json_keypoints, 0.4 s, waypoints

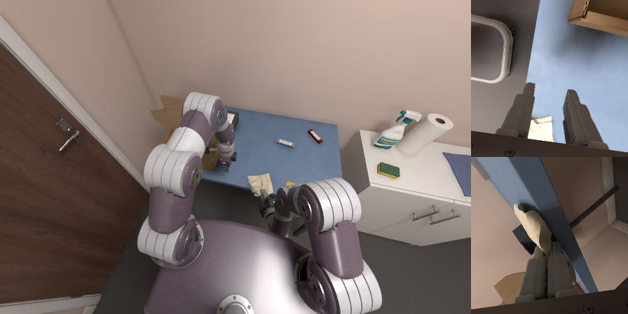R 402 -27 822, 85 39 -36, -47 24 -85, 6. L 460 171 909, 0 0 -100, 100 4 0, 37. Base. Camera 12 18 1676, 55 14 -82, 24 -97 0
{"right": {"points": [300.7, -74.4, 864.3, 408.4, -30.2, 832.7, 396.2, -23.9, 810.5]}, "left": {"points": [459.2, 171.4, 1028.7, 487.9, 172.2, 908.7, 431.2, 170.0, 908.6]}, "base": [0.0, 0.0, 0.000]}

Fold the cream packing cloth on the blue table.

{"right": {"points": [297.3, -75.1, 861.7, 405.0, -30.2, 830.8, 393.2, -24.0, 809.2]}, "left": {"points": [459.1, 171.4, 1028.8, 487.8, 172.1, 908.9, 431.2, 169.9, 908.7]}, "base": [0.2, 0.1, 0.000]}
